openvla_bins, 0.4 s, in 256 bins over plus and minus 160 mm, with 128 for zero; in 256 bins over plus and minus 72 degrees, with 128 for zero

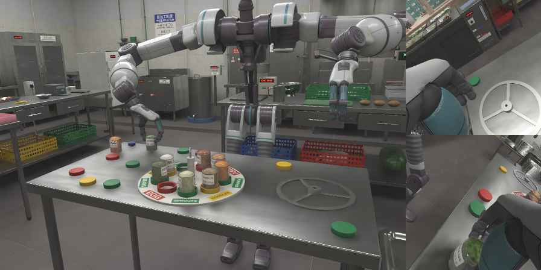R -246 14 1488, 2 97 26, 93 7 -35, 47, tips 21 22 153, 30 90 155, 5 89 154. L 435 -75 1014, 2 97 25, 37 -24 90, 75, tips 21 -10 153, 30 -106 155, 6 -106 155. Base. Camera 445, -3 -97 -25

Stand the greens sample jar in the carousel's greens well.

135 117 111 128 133 129 65 129 142 123 128 117 125 129 121 127 128 128 128 128 128 128 162 128 128 128 128 128 128 128 128 128 128 128 128
